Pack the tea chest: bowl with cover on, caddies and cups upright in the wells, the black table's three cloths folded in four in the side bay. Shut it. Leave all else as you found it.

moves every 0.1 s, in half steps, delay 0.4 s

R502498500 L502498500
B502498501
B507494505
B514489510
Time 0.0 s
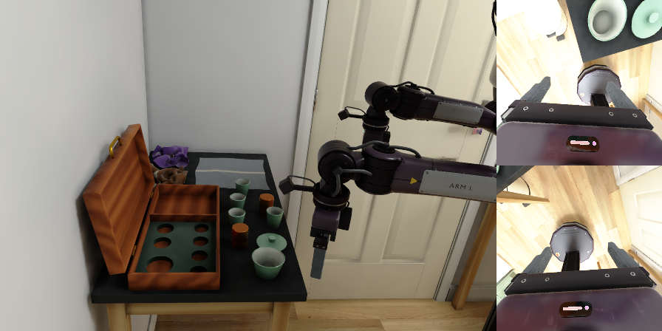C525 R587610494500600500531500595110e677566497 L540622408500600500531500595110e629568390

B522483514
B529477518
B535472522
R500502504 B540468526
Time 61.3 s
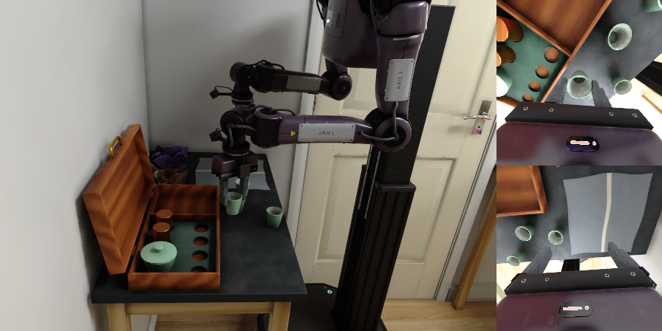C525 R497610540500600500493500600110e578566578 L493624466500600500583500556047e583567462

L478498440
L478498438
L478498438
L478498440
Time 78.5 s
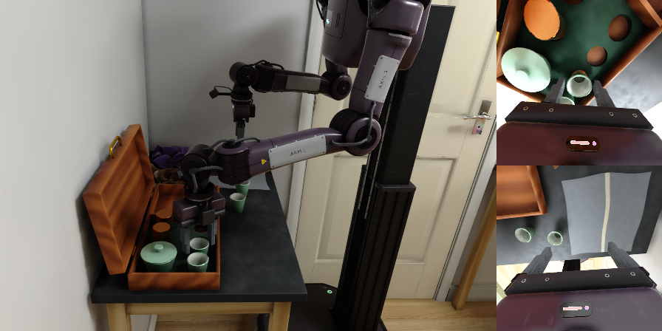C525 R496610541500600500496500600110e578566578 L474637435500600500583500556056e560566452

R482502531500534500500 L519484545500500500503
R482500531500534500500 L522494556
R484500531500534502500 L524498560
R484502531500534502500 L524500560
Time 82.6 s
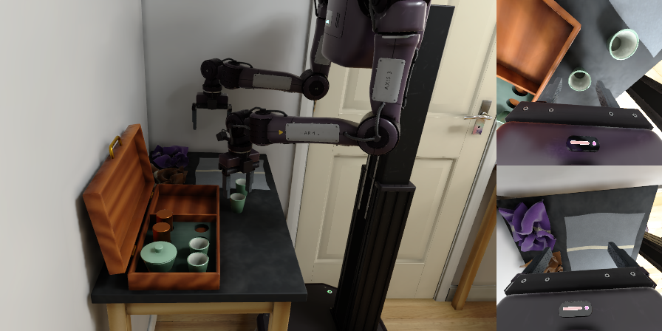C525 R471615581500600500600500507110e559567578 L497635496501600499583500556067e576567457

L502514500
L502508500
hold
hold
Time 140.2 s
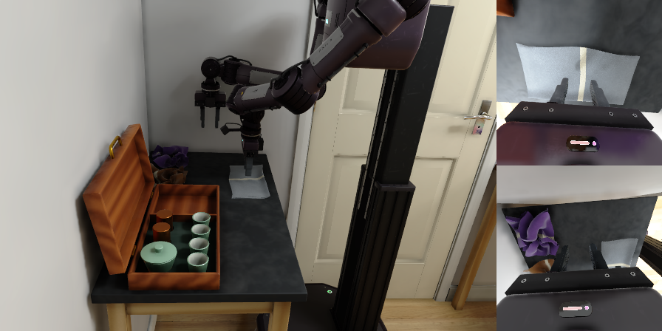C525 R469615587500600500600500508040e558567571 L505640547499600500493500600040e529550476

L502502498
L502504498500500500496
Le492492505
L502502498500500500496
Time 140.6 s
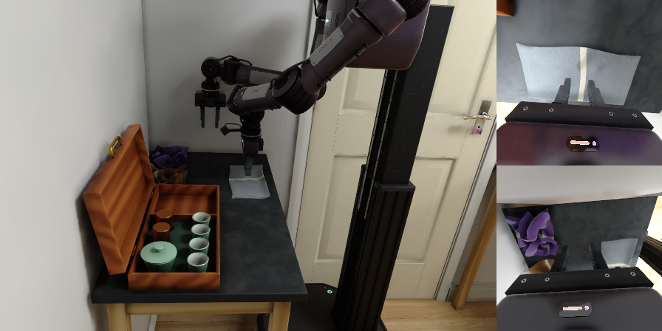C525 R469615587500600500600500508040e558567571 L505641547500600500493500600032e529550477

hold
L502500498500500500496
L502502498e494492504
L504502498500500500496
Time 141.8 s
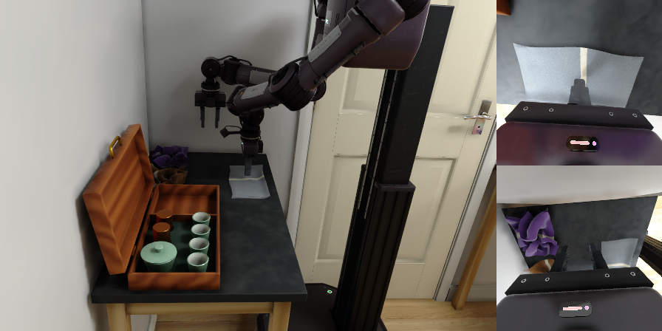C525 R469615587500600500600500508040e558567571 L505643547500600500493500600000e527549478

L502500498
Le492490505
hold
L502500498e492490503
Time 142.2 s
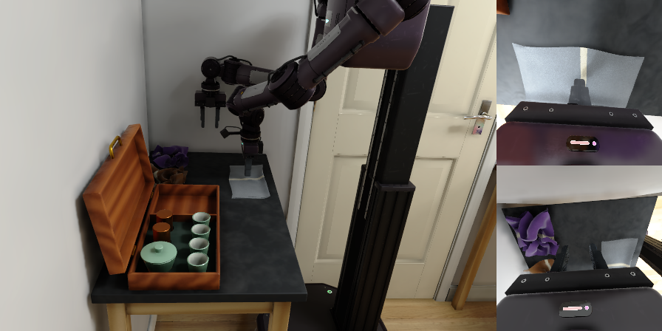C525 R469615587500600500600500508040e558567571 L505643547500600500493500600000e527548478

hold
hold
hold
L502498498
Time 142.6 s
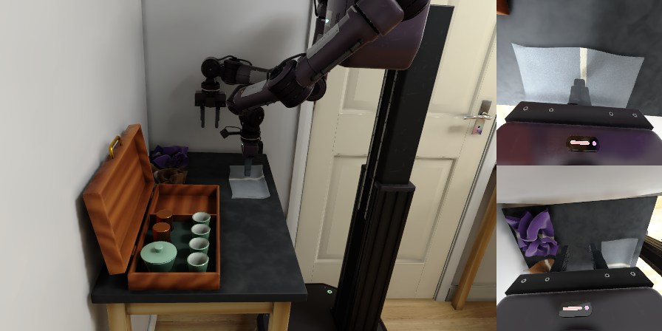C525 R469615587500600500600500508040e558567571 L505643547500600500493500600000e526547479

hold
Re492510497 L502496498e496510496
R502496498e490520495 Le493518491
R502496498e490526495 Le493524491
Re488530495 Le492526493
Re488534495 Le490528493
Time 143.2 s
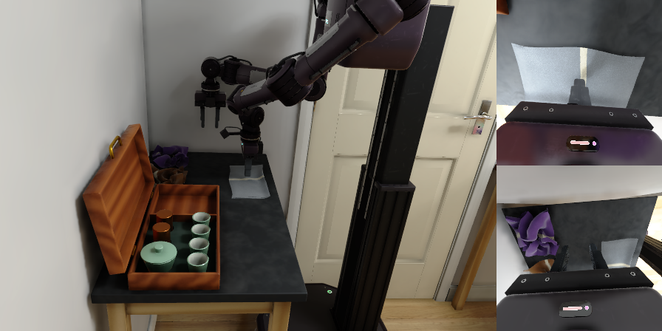C525 R469615587500600500600500508040e558567571 L505644547500600500493500600000e525546479

Re486536495 Le492532493
Re484538495 Le490532495
Re484538495 Le490532497
Re484536495 Le490530499
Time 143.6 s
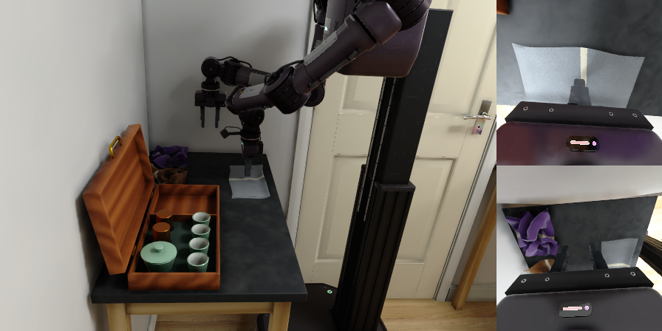C525 R469615587500600500600500508040e557573570 L505643547500600500493500600000e524551477

Re484534497 Le492530499
Re484532497 Le494526502
R502498498e484528499 L502500498e494524502
R502500498e486522499 Le494518502
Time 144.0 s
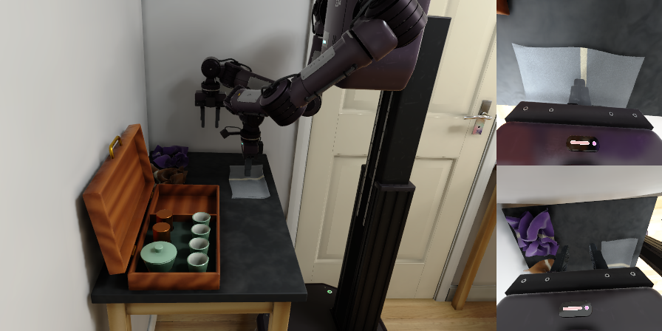C525 R469615587500600500600500508040e555581569 L505643547500600500493500600000e522559476

Re490516499 Le490506501
hold
hold
hold
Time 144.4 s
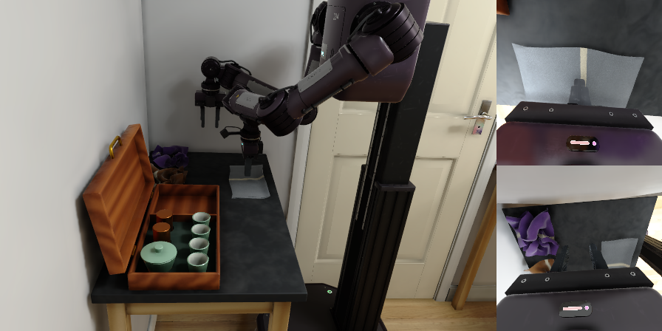C525 R469615587500600500600500508040e552588567 L505643547500600500493500600000e521565475

hold
hold
L502502498502500500524
L502504500502498500540
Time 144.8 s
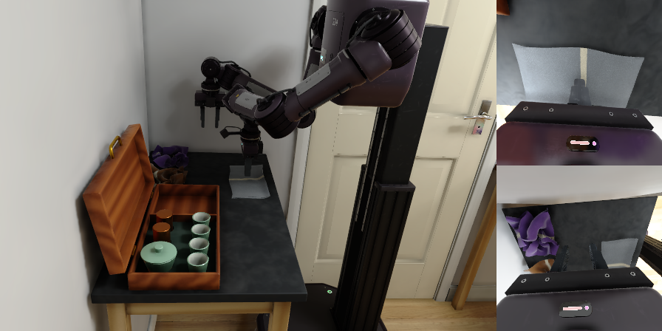C525 R469615587500600500600500508040e551590567 L505643547500600500493500600000e519566475

L502504498500498500540
L502504498500500500540
L502506498500500500540
L502508498500500500532
L502508498
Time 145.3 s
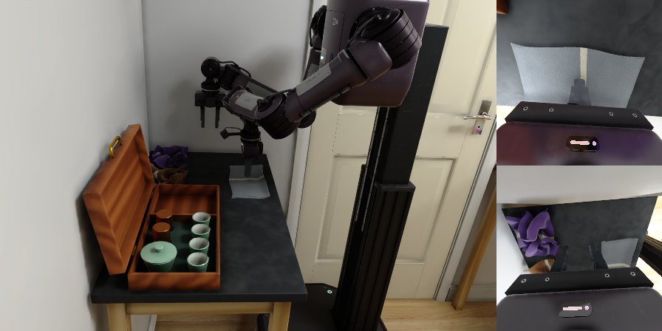C525 R469615587500600500600500508040e551590567 L505644547500600501493499600000e519566475

L502508498
L502508498
L502508498
hold
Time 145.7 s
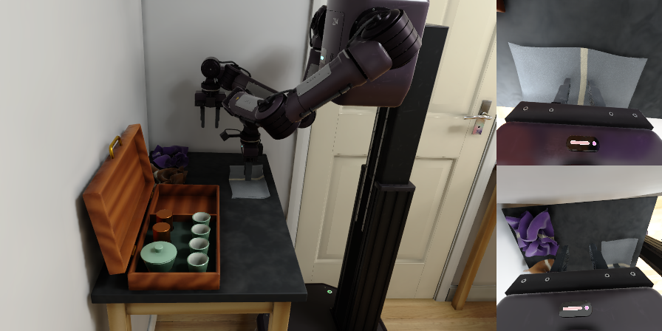C525 R469615587500600500600500508040e551590567 L505646547500600500492500600041e520567475

hold
hold
L502500498
hold
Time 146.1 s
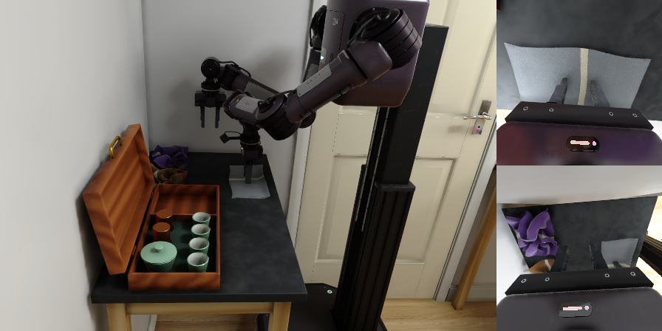C525 R469615587500600500600500508040e551590567 L505648547500600500492500600044e520567475

L502502498
hold
L502502498500500500496
hold
hold
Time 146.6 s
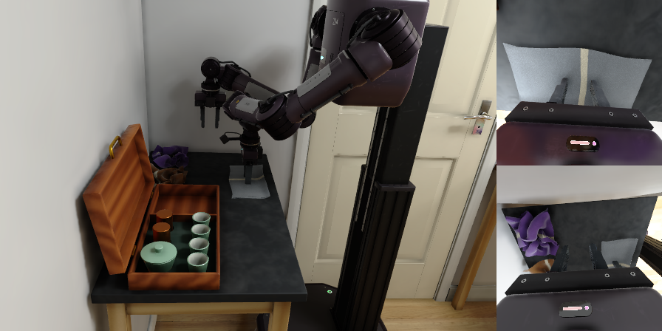C525 R469615587500600500600500508040e551590567 L505648547500600500492500600044e520567475

hold
hold
hold
L502504498500500500496
hold
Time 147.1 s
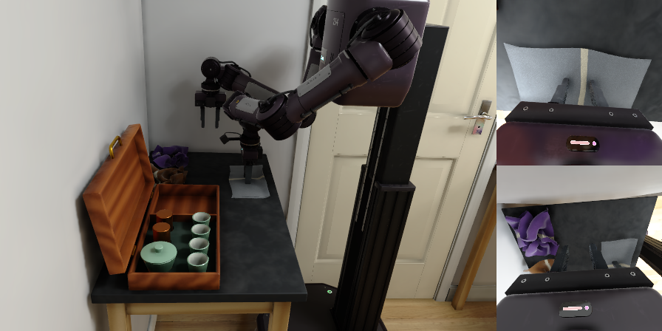C525 R469615587500600500600500508040e551590567 L505648547500600500492500600040e520567475

L502502498
hold
L502502498500500500495
hold
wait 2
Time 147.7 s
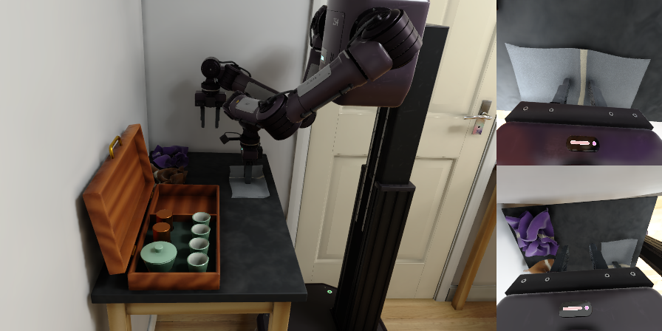C525 R469615587500600500600500508040e551590567 L505648547500600500493500600036e520567476

L502504498500500500496
hold
hold
L502502496
L502502496500500500496
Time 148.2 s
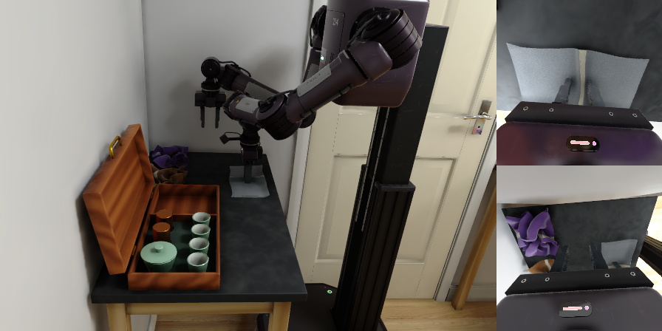C525 R469615587500600500600500508040e551590567 L505648547500600500493500600028e520567476

hold
L502504496
hold
L502504496500500500495
hold
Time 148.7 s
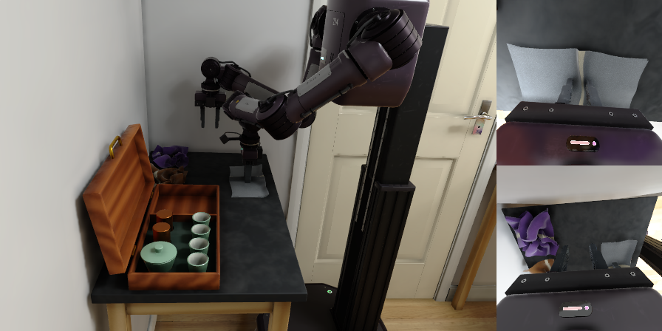C525 R469615587500600500600500508040e551590567 L505648547500600500493500600025e520567476

L502502496
hold
L502504498500500502495
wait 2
L502502496
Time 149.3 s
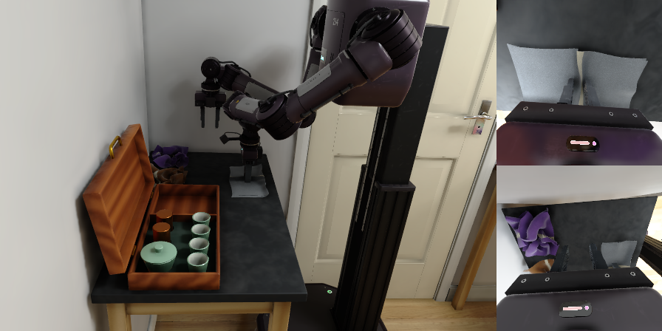C525 R469615587500600500600500508040e551590567 L505648547500600500493500600020e520567476

L502502496500500500496
L502504496
hold
hold
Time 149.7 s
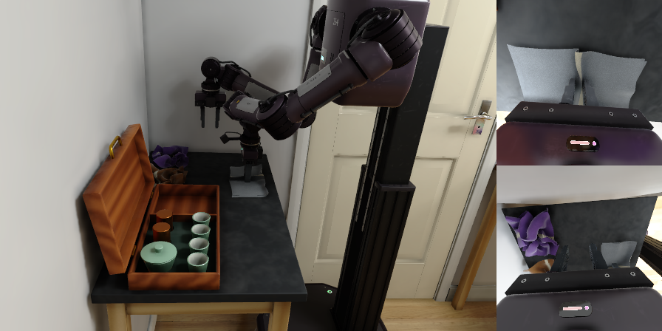C525 R469615587500600500600500508040e551590567 L505648547500600500493500600016e520567476

L502504498500498500494
L502504498500498500494
hold
hold
hold
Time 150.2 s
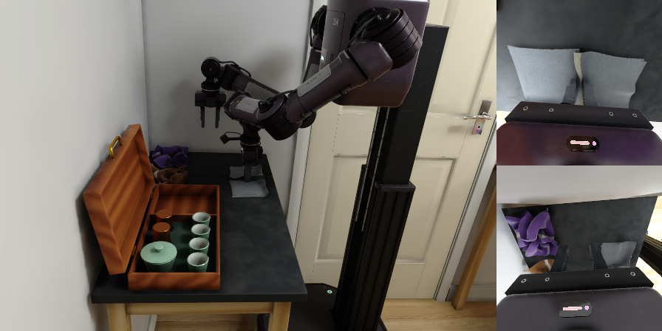C525 R469615587500600500600500508040e551590567 L505648547500600500493500600007e520567476

hold
hold
hold
hold
hold
hold
hold
L504504496
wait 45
L502496496
L502492494502502498500
L501482492504504498495
L499470492504506500500
L497462490504506500500
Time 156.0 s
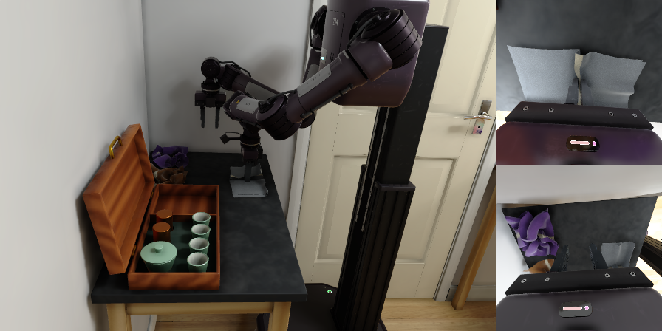C525 R469615587500600500600500508040e551590567 L505648547499600500492500600005e520567476

L497460490504506500500e473474480
L493460487504506500500e463460477
L491460487504508500500e465458478
L491460485504508500500e471462478
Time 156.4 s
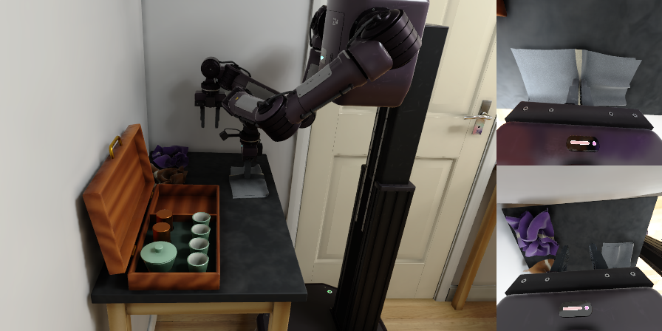C525 R469615587500600500600500508040e551590567 L505643546500600503496497600002e520567473

L491462483504510500500e473464478
L489462483504512500500e477466478
L487462483504510500500e479466481
L487462483502510500500e479462481
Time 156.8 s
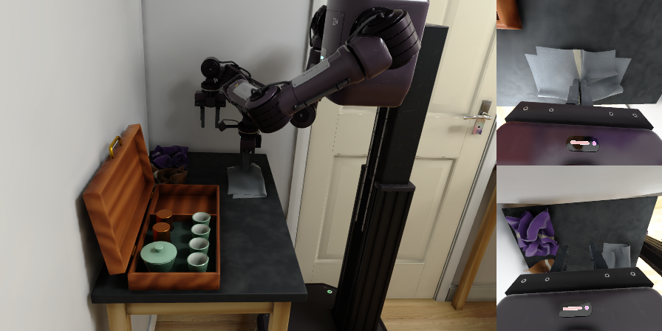C525 R469615587500600500600500508040e551590567 L503635544500600506501494600002e513560468

L487464483502510502500e479460481
L485464483504510502500e479456479
L483464483504510500500e482454477
L479466483504510500500e483454479
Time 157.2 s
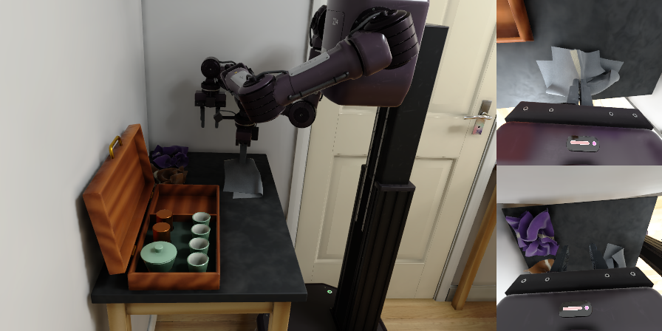C525 R469615587500600500600500508040e551590567 L500628541500600509507491599002e508553463

L477470482e485454481
L473476482e489458485
L469480482500496500500e491458487
L465484482500494500500e491456491
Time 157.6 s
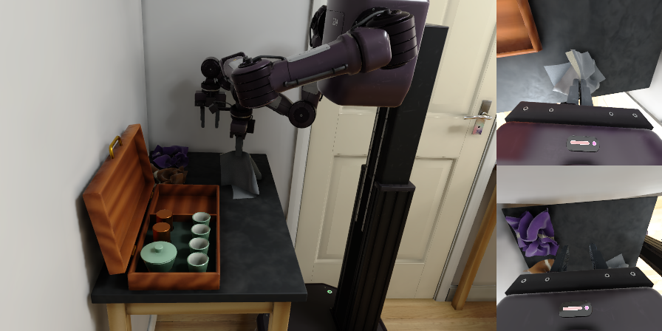C525 R469615587500600500600500508040e551590567 L496619537500599511516489598002e504543458

L465488482500494498500e492460493
L467490484502494498500e496476494
L471490486502494500500
L481492489
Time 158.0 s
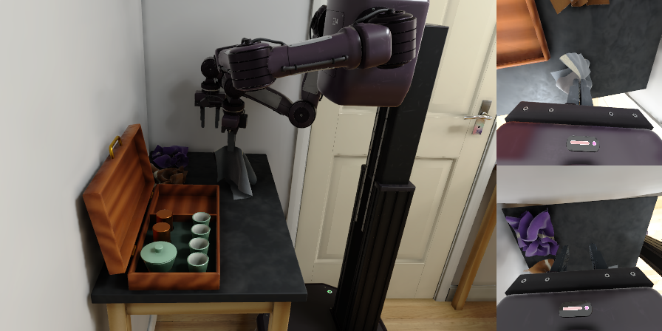C525 R469615587500600500600500508040e551590567 L489614533500599512516489598002e501534454

L488496493500498500500
L496498496
L500498498
hold
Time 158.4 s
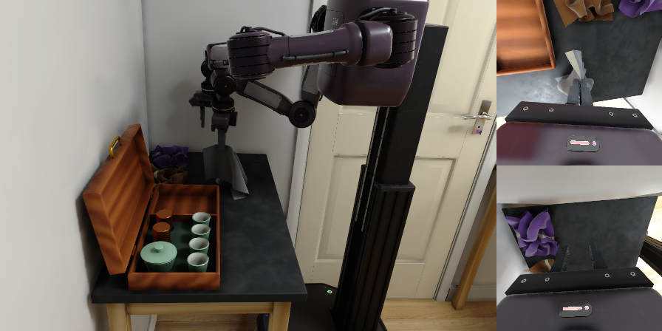C525 R469615587500600500600500508040e551590567 L482612530500599512512488599002e500528453

hold
hold
hold
hold
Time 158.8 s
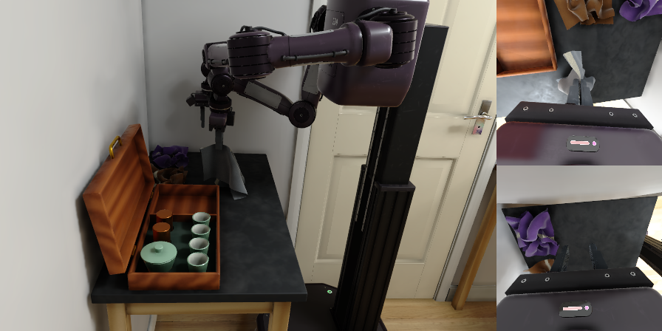C525 R469615587500600500600500508040e551590567 L480612530500599512511488599002e500527452

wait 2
L504492496500504502500
L509486493500508502500
L513476491500516502500
L515468487500524504500e499468486
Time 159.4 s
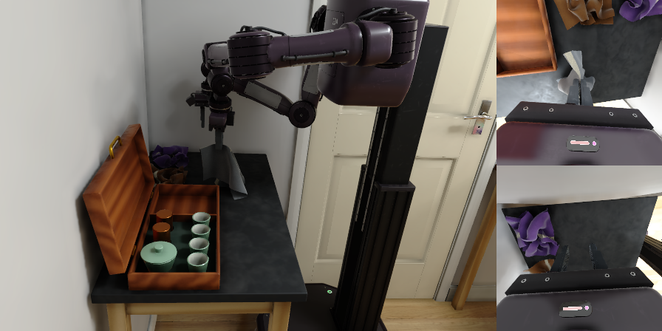C525 R469615587500600500600500508040e551590567 L480612530500599512511488599002e500527452

L517460485500528504500e499446484
L519460481500530504500e499440484
L522464477500532504500e503448480
L522470473500534504500e506460474
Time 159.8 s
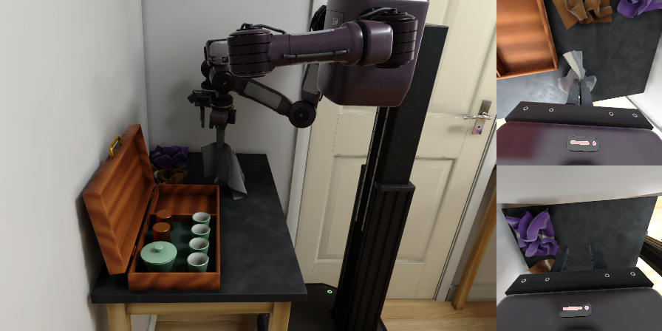C525 R469615587500600500600500508040e551590567 L482609529500599512518488598002e500526451

L522478465498532504500e508470476
L523484461496532502500e508470474
L523490459496532502500e510464477
L525492458496532502500e512468475
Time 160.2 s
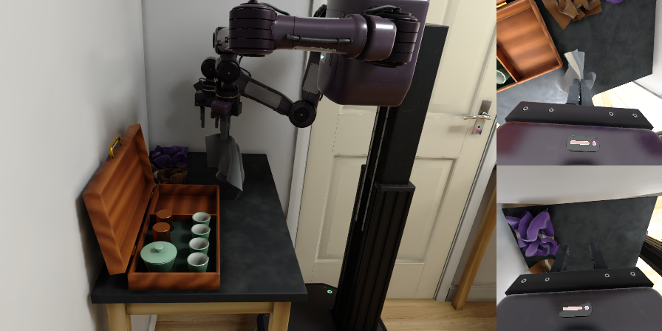C525 R469615587500600500600500508040e552590567 L485601525499599512540489591002e500514447

L525494458496532502500e512480471
L525494456496532500500e512486469
L525494456496532500500
L523492457496532502500
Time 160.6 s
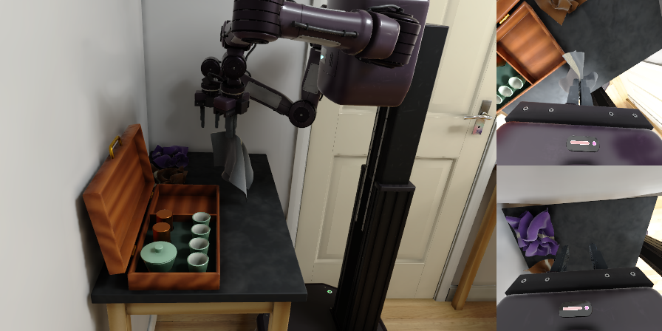C525 R469615587500600500600500508040e551590567 L490598517500599510561492579002e502506441

L523494457496532502500
L525494456496532502500
L525494456496532502500
L525494458496532502500
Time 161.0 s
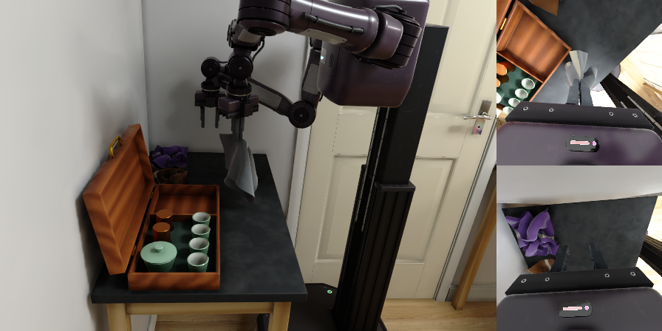C525 R469615587500600500600500508040e551590567 L495596508501600507579495562002e505502434

L523494457496532502500
L523492457496532502500e520486469
L523494459498530502500e522486473
L520494465498526502500
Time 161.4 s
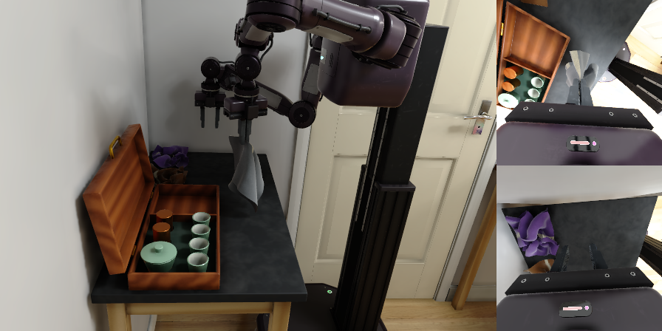C525 R469615587500600500600500508040e551590567 L500595498501600504591497541002e509500427

L516496475498520500500
L509496485498512500500
hold
hold
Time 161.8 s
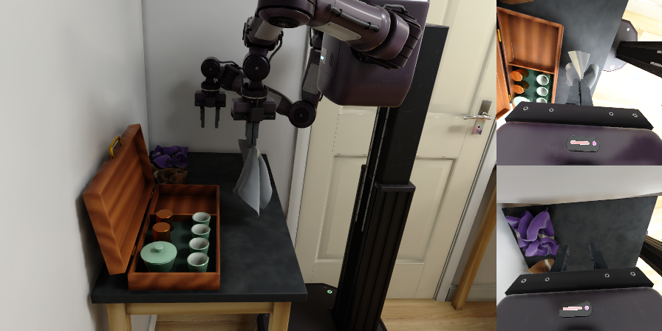C525 R469615587500600500600500508040e551590567 L504594489500600502598500518002e513497421

L502500500
hold
hold
hold
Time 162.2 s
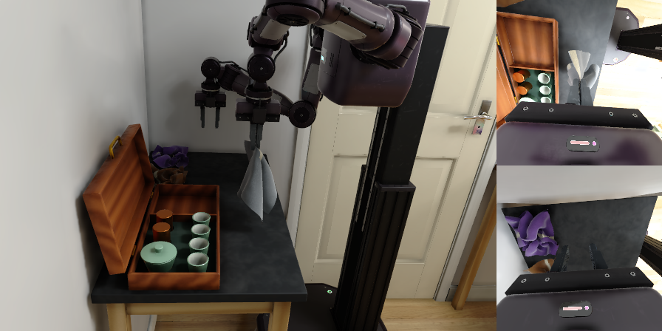C525 R469615587500600500600500508040e551590567 L506593485500600501600500508002e516496418

hold
L504500502
hold
L502498502
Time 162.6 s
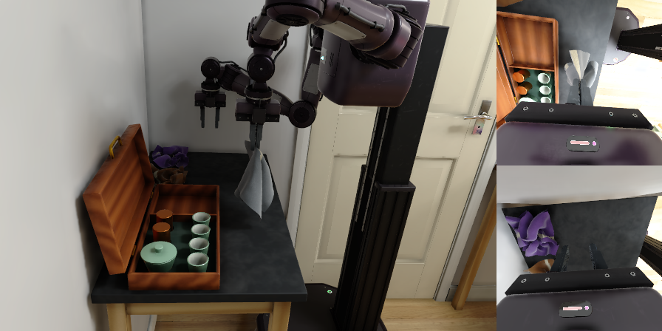C525 R469615587500600500600500508040e551590567 L506594485500600501600500508002e516496418

hold
hold
hold
hold
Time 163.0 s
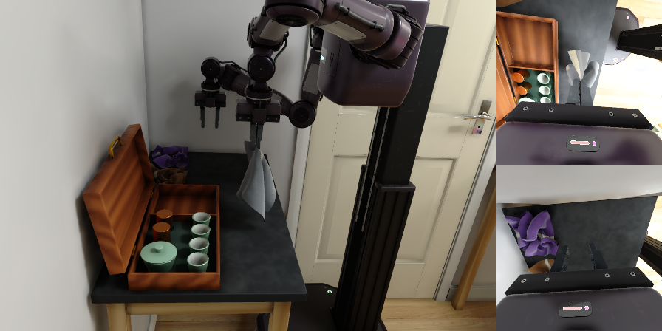C525 R469615587500600500600500508040e551590567 L506594486500600501600500508002e515497418

hold
hold
hold
hold
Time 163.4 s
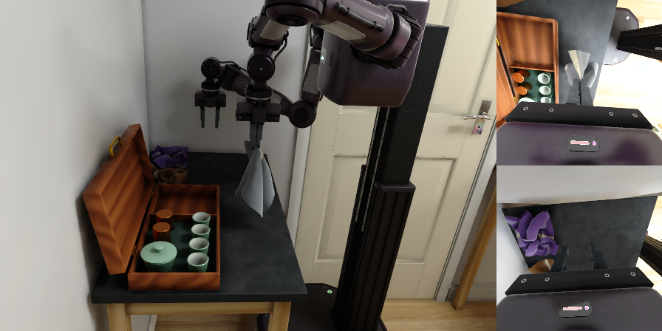C525 R469615587500600500600500508040e551590567 L506594486500600501600500508002e515496418

hold
hold
hold
hold
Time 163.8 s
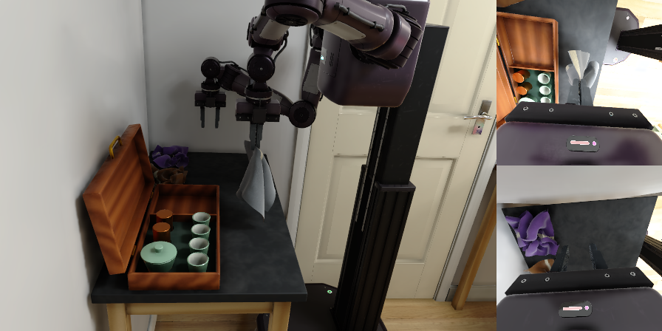C525 R469615587500600500600500508040e551590567 L506594486500600501600500508002e515496418

hold
hold
hold
hold
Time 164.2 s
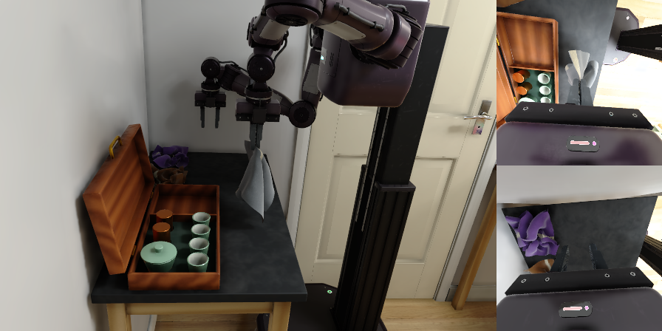C525 R469615587500600500600500508040e551590567 L506594486500600501600500508002e515496418

hold
hold
hold
hold
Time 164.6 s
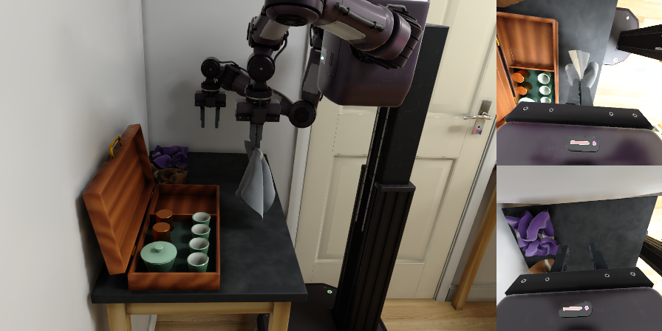C525 R469615587500600500600500508040e551590567 L506594486500600501600500508002e515496418

hold
hold
hold
hold
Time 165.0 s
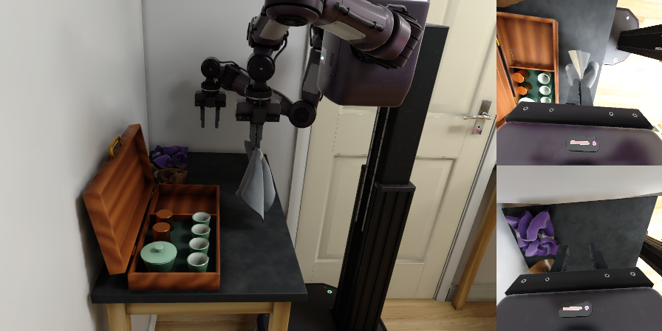C525 R469615587500600500600500508040e551590567 L506594486500600501600500508002e515496418

hold
hold
L502504502
L504510506
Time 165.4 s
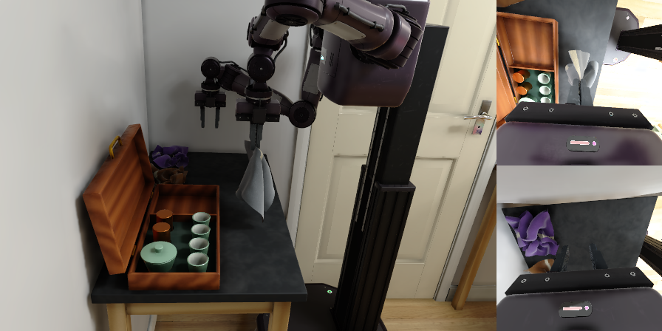C525 R469615587500600500600500508040e551590567 L506594486500600501600500508002e515496418

L503518512
L503526518500502502500
L505532522
L504534524
L504532526
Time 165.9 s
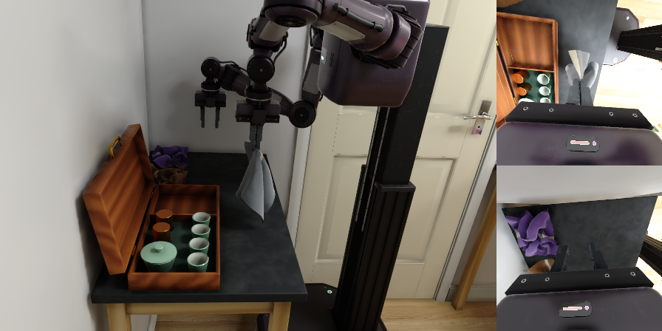C525 R469615587500600500600500508040e551590567 L506595486500600501600500508002e515497419

L502532528
L500532528
L500530528e482516535
L500530530
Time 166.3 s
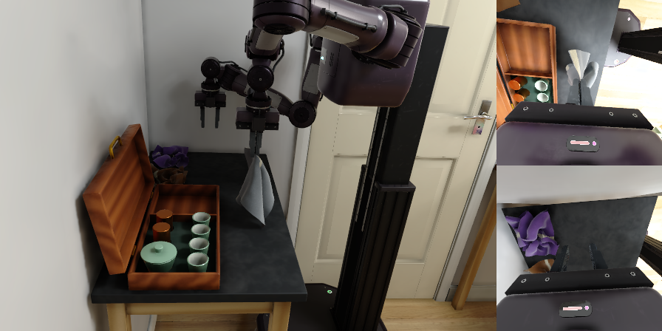C525 R469615587500600500600500508040e551590567 L507602491500600500600500507002e510501424

L502530530
L500528530
L500528530
L500530530
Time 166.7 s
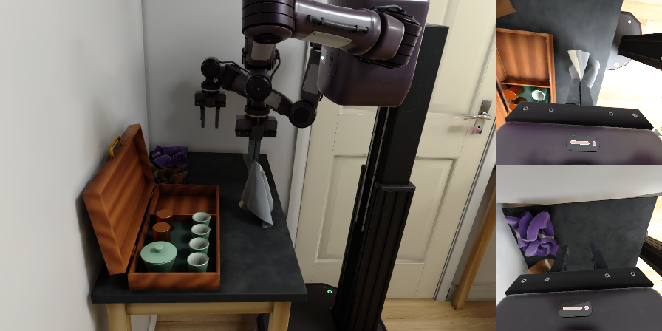C525 R469615587500600500600500508040e551590567 L506609497500600500600500507002e505506432

L500530530
L500528532
L502528532
L502528530
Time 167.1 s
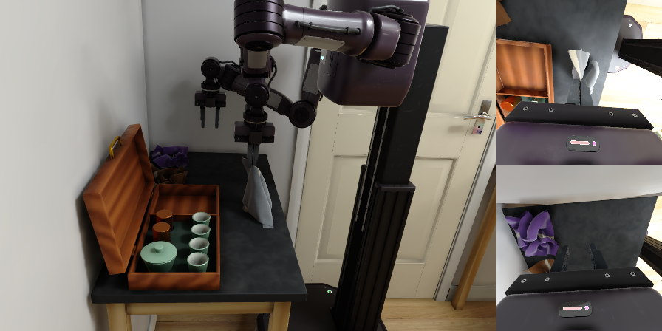C525 R469615587500600500600500508040e551590567 L506616504500600500600500507002e502511440

L500526530e495516538
L498526532
L500528532
L500528530
